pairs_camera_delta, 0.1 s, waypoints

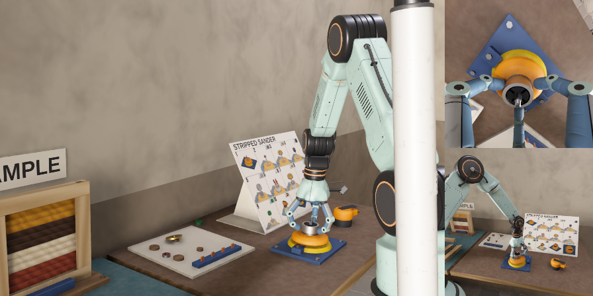R 250 229 1317, -4 98 20, -38 17 -91, 54, tips 0 -34 135, 30 17 136, -31 18 136. Base. Camera 1365, 3 -98 -18

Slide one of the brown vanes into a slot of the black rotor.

position x=+1 y=-29 z=-5 grip=-1 thumb thumb_x=+0 thumb_y=+0 thumb_z=+1 index index_x=+1 index_y=+0 index_z=+0 middle middle_x=+1 middle_y=+0 middle_z=+0 | base forward=+0 left=+0 turn_left=+0.0
